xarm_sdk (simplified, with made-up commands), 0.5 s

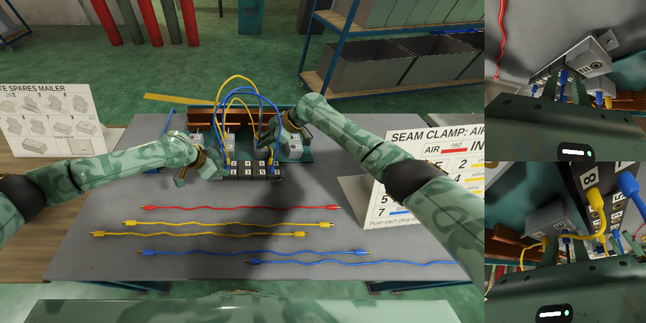R 600 -74 88, 16 56 -81, -96 27 -1, 27. L 493 65 65, 30 -50 -81, 86 51 0, 27. Base. Head 0 52. Camera 124 0 573, 62 0 -78, 0 -100 0
right.set_servo_cartesian([600.3, -74.2, 88.3, -179.5, 36.0, -105.4])
right.set_gripper_position(208)
left.set_servo_cartesian([493.2, 64.5, 65.1, 179.8, 35.9, 120.3])
left.set_gripper_position(209)
base.move(0.0, 0.0, 0.0)
head.move(0.1, 51.6)

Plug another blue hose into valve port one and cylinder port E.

right.set_servo_cartesian([588.2, -127.5, 156.1, -180.3, 23.7, -103.8])
right.set_gripper_position(209)
left.set_servo_cartesian([428.9, 105.1, 140.1, 179.2, 24.2, 116.3])
base.move(0.1, 0.0, 0.0)
head.move(0.0, 51.6)
